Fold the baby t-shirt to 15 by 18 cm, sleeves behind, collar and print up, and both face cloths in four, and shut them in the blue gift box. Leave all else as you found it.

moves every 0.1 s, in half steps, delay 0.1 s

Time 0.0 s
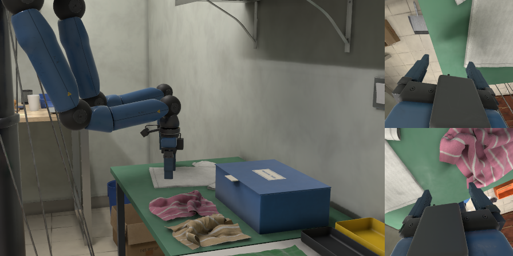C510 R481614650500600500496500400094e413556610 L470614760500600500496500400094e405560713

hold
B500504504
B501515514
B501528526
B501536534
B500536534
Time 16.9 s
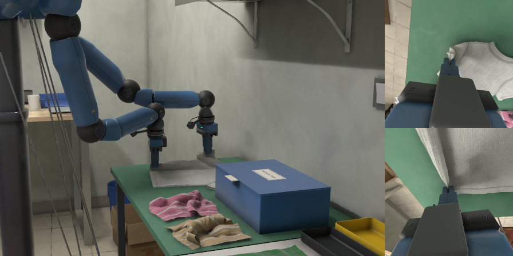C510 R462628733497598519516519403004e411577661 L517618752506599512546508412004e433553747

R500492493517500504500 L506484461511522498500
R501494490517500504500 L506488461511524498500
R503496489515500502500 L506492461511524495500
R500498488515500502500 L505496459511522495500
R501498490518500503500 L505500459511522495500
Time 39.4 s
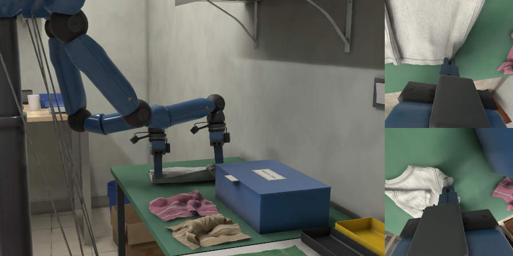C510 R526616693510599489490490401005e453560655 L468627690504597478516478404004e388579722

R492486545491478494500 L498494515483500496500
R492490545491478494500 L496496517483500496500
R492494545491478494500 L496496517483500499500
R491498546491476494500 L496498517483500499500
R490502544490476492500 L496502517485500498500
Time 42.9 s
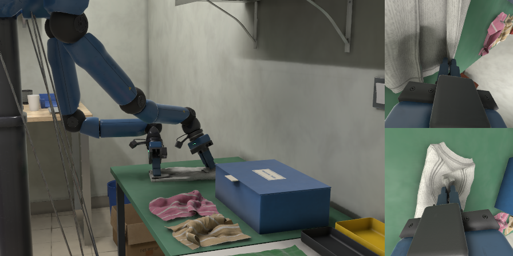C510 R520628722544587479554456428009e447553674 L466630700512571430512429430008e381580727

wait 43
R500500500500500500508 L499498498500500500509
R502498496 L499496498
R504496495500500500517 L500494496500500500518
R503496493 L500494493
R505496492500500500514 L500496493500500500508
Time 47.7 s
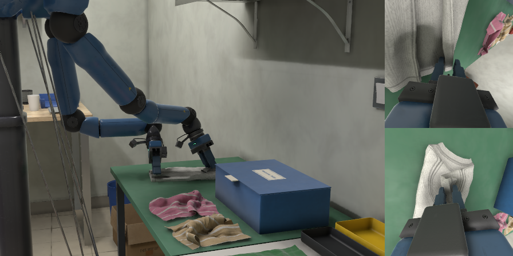C510 R521627721544587479554456428026e447553674 L466629699512571430512429430026e381580727

R505496492 L501494494
R504494495 L501496494
R504496495 L501494494
R504496495 L501492497
R498496501 L499496503
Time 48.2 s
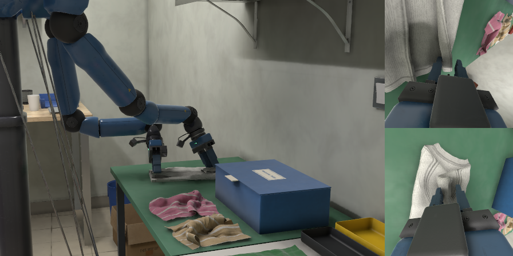C510 R522626720544587479554456428034e447555672 L467628698512571430512429430034e381580727

R494498509 L497498511
R489496516 L497494518
R487492520 L495492522
R487488517 L495490519
R491484512 L497486514
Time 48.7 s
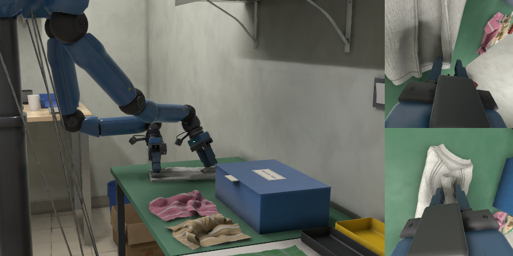C510 R519624724544587479554456428034e446553674 L466626703512571430512429430034e381580727

R494480509 L499480510
R495476508 L499474510
R494472506 L500470507
R496466505 L500468504
R498472501 L499472503
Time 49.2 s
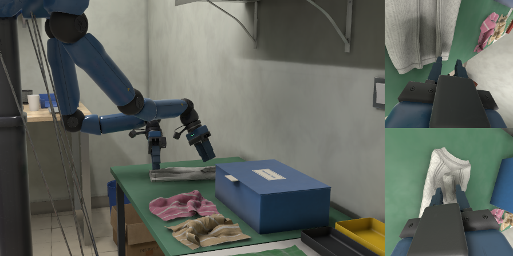C510 R518617726544587479554456428034e445554674 L466619705512571430512429430034e381580727

R500482500 L498480501
R500490500
L499498498
hold
hold
R505500497504500502497 L500500500500502500500
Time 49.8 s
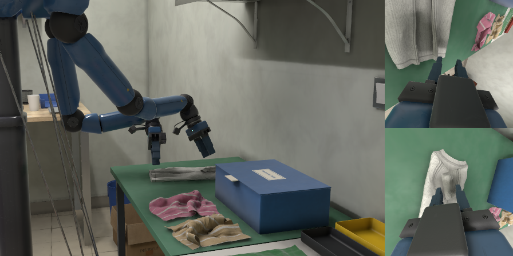C510 R518615726544587479554456428034e445554674 L465616705512571430512429430034e381580727

R509500492509500506491 L499500503502504499500
R513502487515502512500 L499500503503508498500
R517506482518502517483 L498500504505510497500
R519506481519502519500 L497502507507514493500
R516508481520504518493 L496502509509520492500
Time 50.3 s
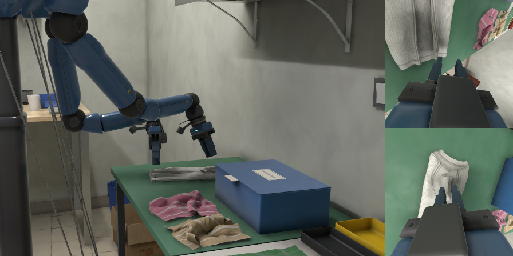C510 R521616723534593489557470423017e449556669 L465617706509573432505431428034e382579728

R513508480522504520500 L497502511511524491500
R511510479522502520496 L497502511513526490500
R509512480522502520500 L496502512513528490500
R505518481520502518500 L494502513514528492500
R501530478513502513500 L497502514513528490500
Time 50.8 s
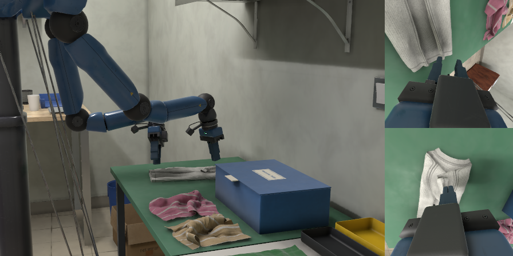C510 R524619717516598508558497418001e454558661 L464617709500579439481440422034e387579728

R501540478507502507500 L497502514513528490500
R502538485 L495504515513526490500
R500532488 L497504514513526490500
R496520498 L497502514514528489500
R496508505 L497502514514528489500
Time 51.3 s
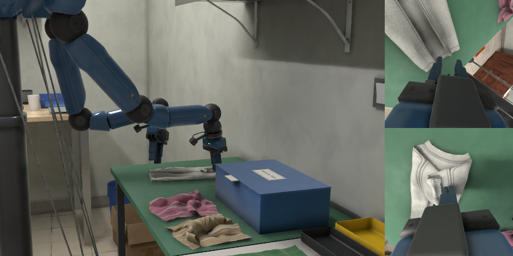C510 R525628713511599513557504418001e454558658 L463618713494586450455453424034e389578728

R491502512 L497502514513528490500
R488502519 L497502514513528490500
R484502524 L498502515513528490500
R484500527 L498502515513526490500
R483500529 L498502513513526490500
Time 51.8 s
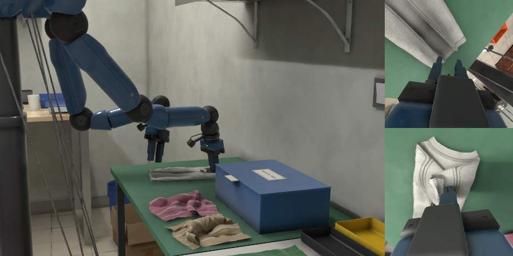C510 R521629718512599513557504418001e453558661 L463619717491593464431468435034e390578728

R483500529 L498502513513528490500
R483500529 L499502514513528490500
R483498529 L499502514513528490500
R481498530 L499502514514528489500
R482496532 L498502515514528489500
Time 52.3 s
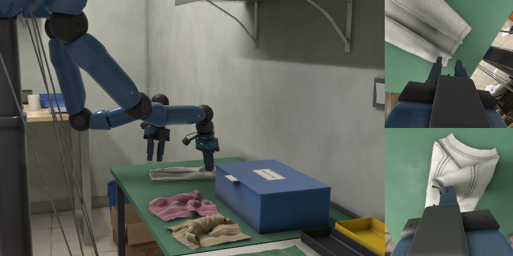C510 R517629726512599513557504418001e452556666 L462620721493597478414482453034e388579727

R485496528 L497502514513526490500
R485494526 L498502513513526490500
R488488519 L500502512511524491500
R490482514 L502500511509520492500
R492476510 L501500509507516493500
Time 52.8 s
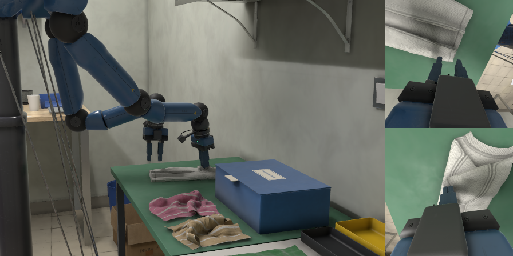C510 R513627733512599513557504418001e451554669 L462620725498599490404496474034e385579726

R493472507 L499500506507514496500
R495478503 L499500503505510497500
R498488501 L499500503
R500494500
L500500500500500500500
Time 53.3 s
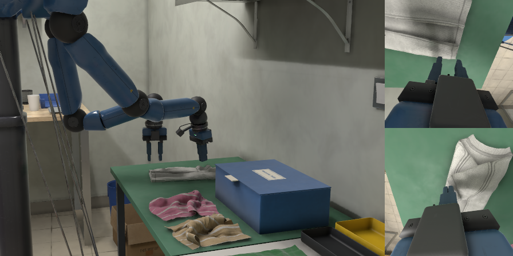C510 R512622734512598513557504418001e450555669 L462621726501600495401500483034e384579726

hold
hold
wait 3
R499498498
hold
hold
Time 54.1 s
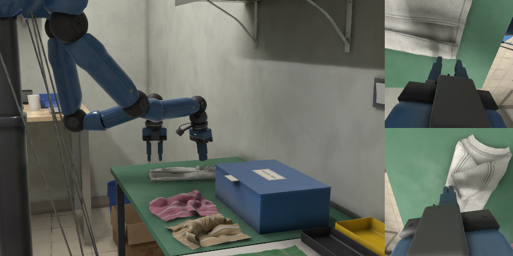C510 R512622734512599513557504418001e450555669 L462621726501600495401500483034e384579726

R500500500
hold
R500498496500498500500
R498496489500496500500
R496496474500490500506 L500500500
R494492459498484501500 L500502500
R487492445498480501509 L499504498
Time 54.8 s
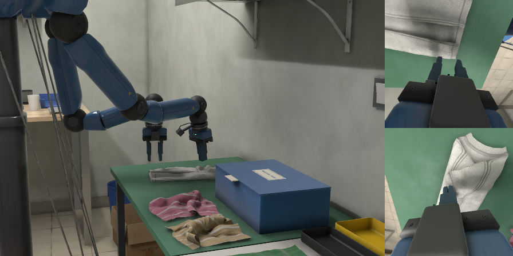C510 R511621729510599513563504422001e448559664 L462621726501600495401500483034e384579726

R483490435497476499500 L499506498
R478492429496472500511 L501506497
R472492432497470502500 L502504499
R470494436497468502506 L500504500
R470496443496468500500 L500506500
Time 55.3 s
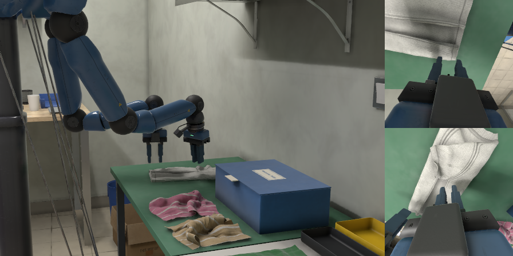C510 R504618710506599513581502442022e440569651 L462622726501600495401500483034e383579726

R467498450496470500506 L500506500
R463498459496470500500 L500506500
R461498468496470500506 L499506498
R461500475496470500500 L499506498
R461502482497470502500 L500506500
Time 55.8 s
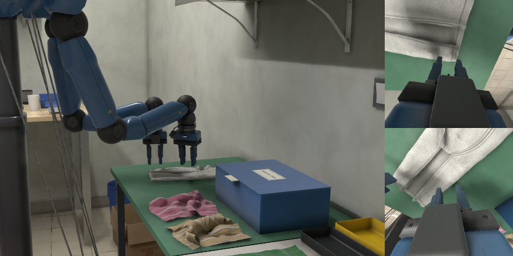C510 R494618700503599511595501468034e432574644 L462624726501600495401500483034e383579726

R459504490496470500500 L500506500
R453510496496470500500 L500506500
R447516498496470500500 L500506500
R441520496497470499500 L500504500
R435526498497470499500 L499504498
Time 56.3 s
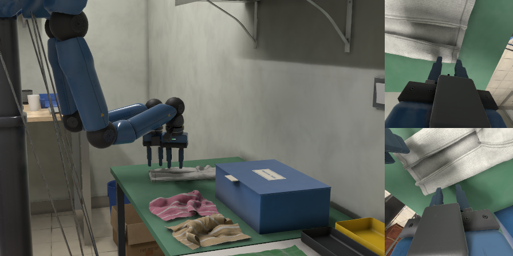C510 R481621698500600507600500497034e423577639 L462626726501600495401500483034e383579726

R441526499497474499500 L501504497
R448522499497478499500 L502504499
R461516501498484501500 L500504500
R475512501498490501500
R487506501498494501500
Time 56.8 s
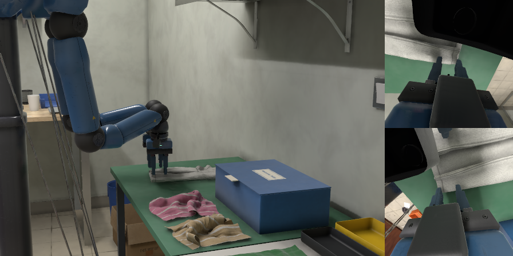C510 R468627698500600505599500516034e417579635 L462627725501600495401500483034e383579726

hold
L500500500
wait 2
R500504500 L500504500
R500510500 L500508500
R500514500 L501514497
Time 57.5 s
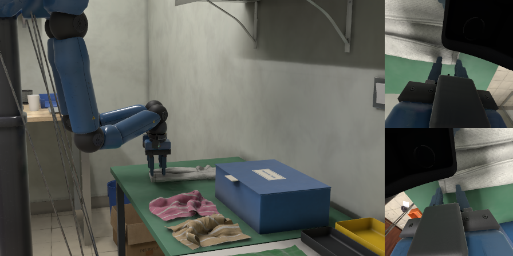C510 R467628698499600505599500517034e417579635 L463628726501600495401500483034e383579726

R500516500 L501516497
R499518503 L501516497
R498518501 L499516498
R500514500 L499514498
R500510500 L499512498
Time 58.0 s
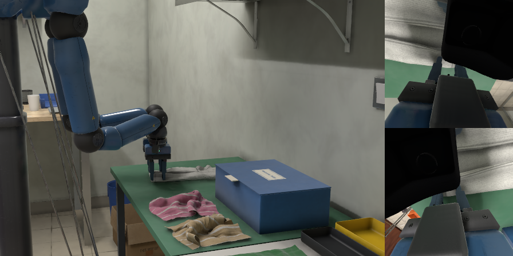C510 R467633698499600505599500517034e416579634 L463632725501600495401500483034e382579726

hold
L500504500
hold
hold
R503504501500500500496 L503504501500500500496
R504504502500500500490 L504504500500500500490
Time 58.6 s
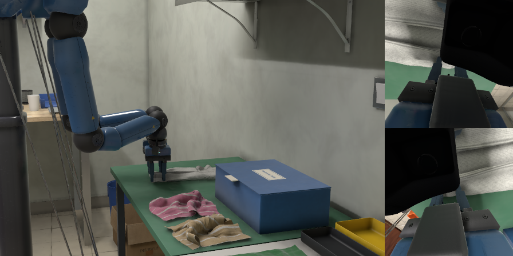C510 R467633698499600505599500517034e417579635 L463633725501600495401500483034e383579726

R506504501 L506504501
R507504500500500500490 L507504503500500500492
R507504500500500500496 L508504502
R508504502500500500493 L507504500500500500495
L506504501
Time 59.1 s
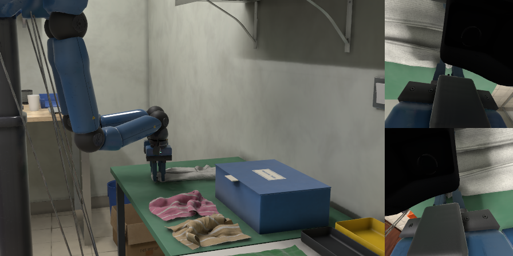C510 R469633698499600505599500517015e417579635 L464633725501600495401500483015e384579726

R506504501500500500495 L506504501500500500495
R507504500 L508504502
R507504500500500500497
hold
R503504501 L503504501
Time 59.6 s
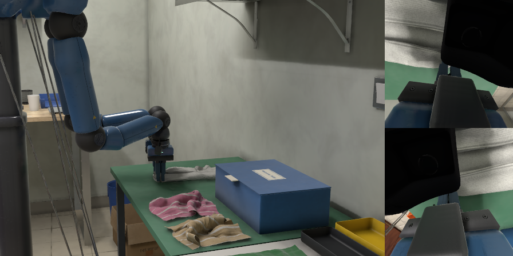C510 R470633699499600505599500517007e418578636 L465633725501600495401500483010e385579726

L503504501500500500497
R503504501
L503504501
hold
hold
L501504502
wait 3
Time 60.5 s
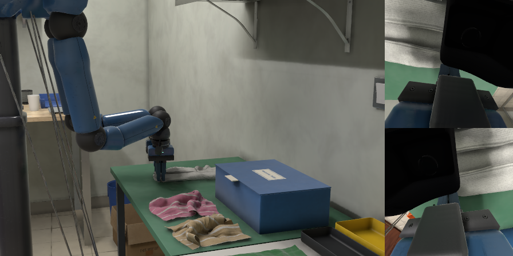C510 R470633699499600505599500517007e418578636 L466633725501600494401500483006e386579726

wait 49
R502502499 L501502502
R503500501 L501500502
R503496501 L501496502
R502490499 L503490501
R502484499 L503482501500500500495
R503478501 L503478501
R506474501 L504474500
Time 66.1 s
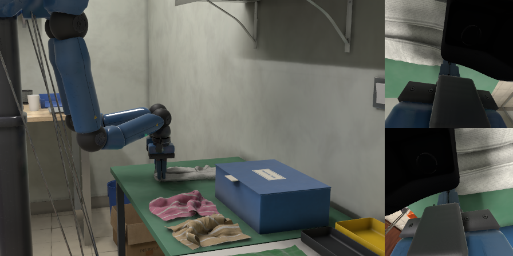C510 R471630699499600505599500517007e419578636 L466630725501600494401500483003e386579726

R507472500 L507470500
R511466503 L511468503
R515464502 L517466504
R521462504 L521462504
R526460505 L526460505
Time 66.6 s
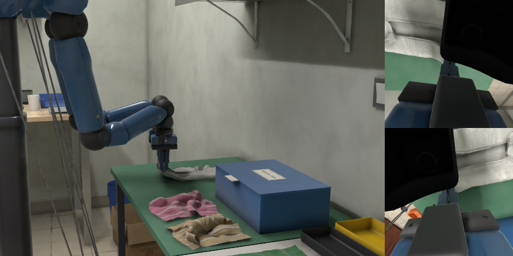C510 R475620699499600505599500516007e422577639 L470620726501600494401500483003e391578726

R532460506 L531460504
R536462506 L536462506
R540466508 L540466508
R543470509 L545468508
R546472507 L546472507
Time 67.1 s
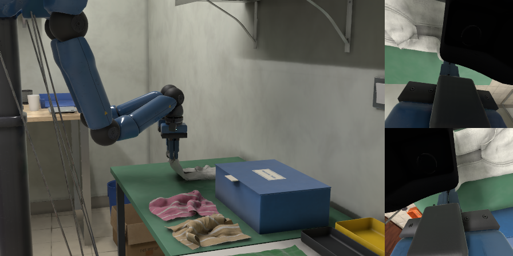C510 R485610701499600505599500517007e430574645 L480610728501600494401500483003e404575727

R549476507 L549476507
R551480511 L552480508
R553482510 L553482510
R555486509501500497500 L556486510501500497500
R556490510501500494500 L556490510501500494500
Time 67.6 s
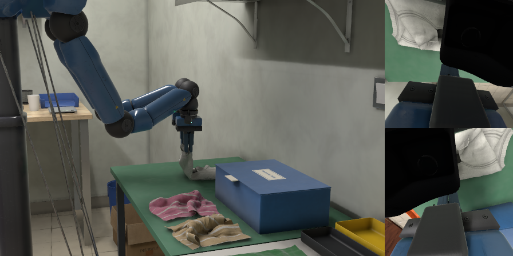C510 R499605704499600505599500517007e441569652 L495605730501600494401500483003e418568728

R556494510500500493500 L556496510503500493500
R555498509500500493500 L555498509502500492500
R555504509502500492500 L555502509500500493500
R553508510502500492500 L553506510500500493500
R553510510500500493500 L551512511502500492500
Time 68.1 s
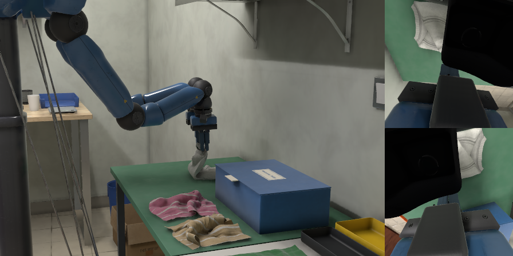C510 R515605707506600506598493517007e449563656 L510605733507600496402506483003e428561730

R550514509500500493500 L550516509502500492500
R546518507503500493500 L546518507500500493500
R544522506503500493500 L544520506500500493500
R540524508502500492500 L539524506503500493500
R536528506500500493500 L537526507503500493500
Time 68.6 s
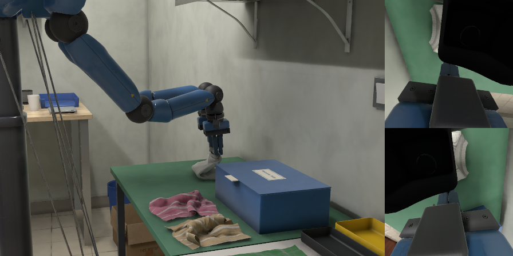C510 R528611709512599507598487517007e456557658 L523611735513599497402512483003e436554731

R532528506500500493500 L532530506500500493500
R528530504500500493500 L528532504500500493500
R523530502503500493500 L523530502502500492500
R517530504503500493500 L518528503
R511526503501500494500 L513526502501500494500
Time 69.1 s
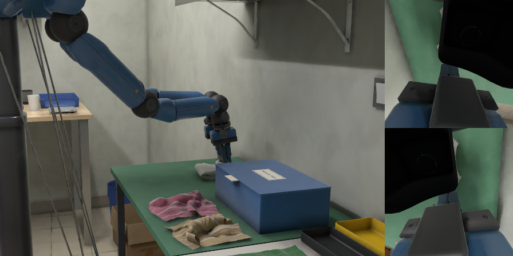C510 R535620710517598508597481516007e460554660 L531620737519598498403518483003e441548731

R508524502500500496500 L507522500501500494500
R504522500500500496500 L503522501500500496500
R501518502 L503518501500500496500
R500514500501500497500 L503514501
R502510499 L500510500
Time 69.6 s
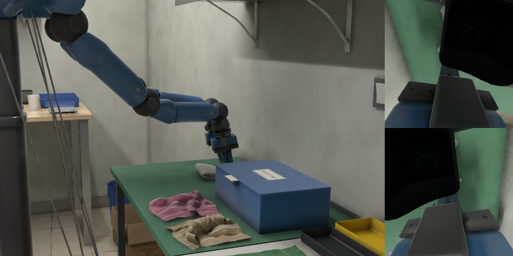C510 R537625710521597508596478516007e460553661 L532626737522597498404522483003e442547731

R500508500 L500506500
R500504500 L500504500501500497500
hold
hold
hold
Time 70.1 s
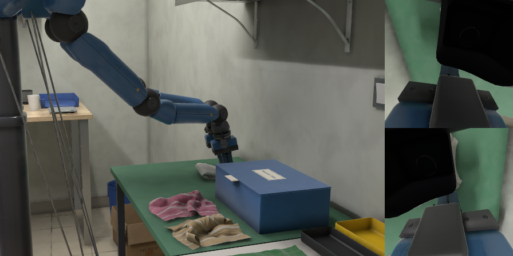C510 R537627710521597508596478516007e460553661 L532627737523597499404523483003e442548731

hold
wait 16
R497498499 L497498499
R492494498 L492496498
R487494498 L487494498
R482494497 L485494498
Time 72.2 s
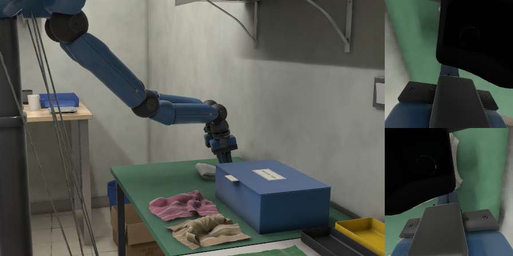C510 R535626710521597508596478516007e459555660 L531626737523597499404523483003e439551731

R482494497 L482496497
R483498496 L482498497
R483500496 L483500496
R482502497 L483502496
R486502499 L486502497
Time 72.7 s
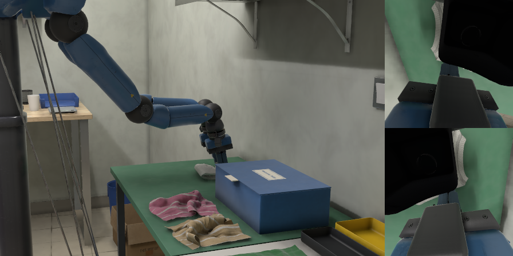C510 R530626709521597508596478516007e454559657 L526626736523597499404523483003e433557730

R490502499 L490500499
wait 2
R500500500
hold
L500500500
L500498500
R500494500 L499496498
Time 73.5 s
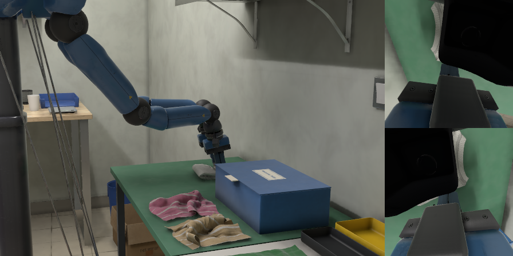C510 R529626709521597508596478516007e453560657 L525626736523597499404523483003e432558730

R498490501 L499490498
R497486499502500499500 L500486500
R497482499 L498480501
R497478499499500498500 L496476500
R494472499 L494474499
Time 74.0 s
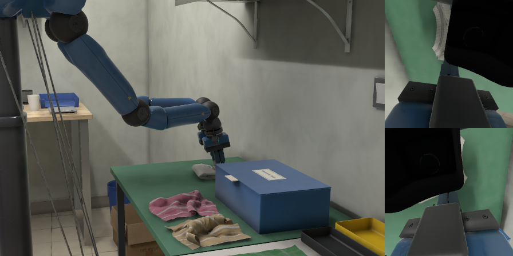C510 R529622709522597509596477516007e452561656 L525622736524597499404523484003e431558730

R492468498 L492470498
R492466498502500499500 L489466497501500497500
R490464499 L489464497
R486462497499500498500 L486462497
R482460497499500498500 L482460497
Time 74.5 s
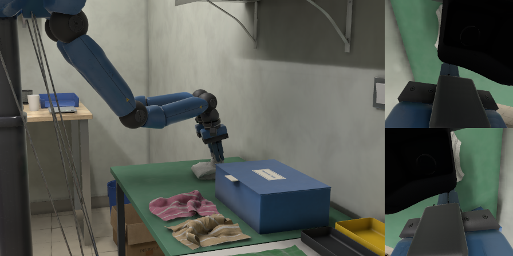C510 R527613709523597509596476516007e449563655 L522613735525597499404524484003e427561730

R476460496 L476462496501500497500
R474462495 L472464496
R468468494501500497500 L469466496
R466472495 L466472495
R464480494 L464480494
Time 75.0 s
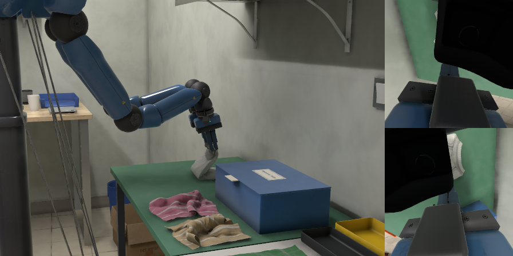C510 R519603707525596509595474516007e444567653 L515603734526597499405526484003e421566729

R463486493 L463486493501500497500
R458490493499500498500 L460488492
R456490494 L456490494
R455492492 L456492494
R457496491500500500500 L455496492
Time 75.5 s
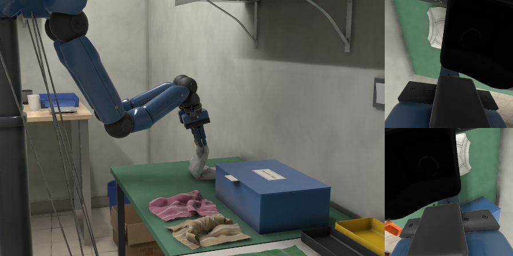C510 R508600705526596509595473516007e436571650 L503600732527596499405527484003e411571728

R458504493 L457504491
R458512493 L458512493499500498500
R460524492500500500500 L461522494
R466530495 L468530494
R487526498501500502500 L489528497501500502500
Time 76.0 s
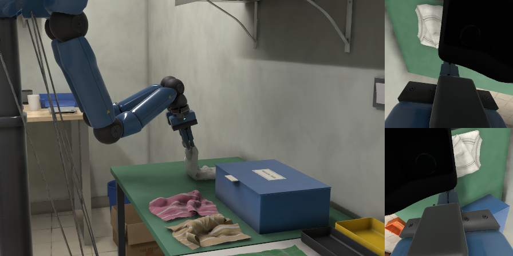C510 R497603703526596509595473516007e428575644 L492603730528596499405528483003e400576727

R513522502499500506500 L513522502500500504500
R532516506498500508500 L531514504500500507500
R543510509500500507500 L542510507498500508500
R545506508500500507500 L545506508498500508500
R541504505498500508500 L542504507500500507500
